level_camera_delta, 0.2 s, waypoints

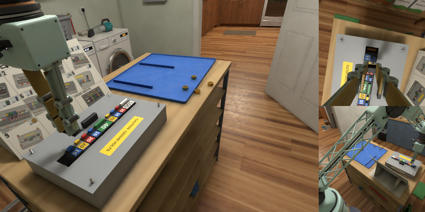R -257 271 363, 0 100 2, -90 -1 44, 23. Base. Camera 1312, -5 55 83, 100 9 0

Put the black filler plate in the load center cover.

R488514466497502500477
